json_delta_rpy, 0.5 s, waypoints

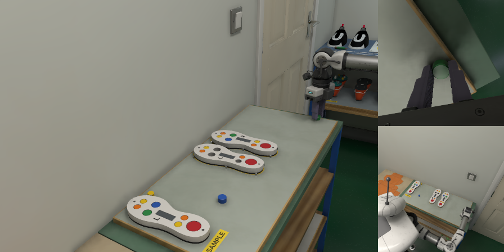R 710 -214 37, -1 0 -100, 4 -100 0, 22. Base. Camera -97 833 623, 78 -45 -44, -53 -85 -5

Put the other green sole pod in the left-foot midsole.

{"arm": {"position": {"x": -0.1, "y": 9.0, "z": 40.4}, "rotation": {"roll": 0.2, "pitch": 0.1, "yaw": 0.2}, "grip": 0.11}, "base": {"forward": -0.1, "left": -0.2, "turn_left": 0.0}}
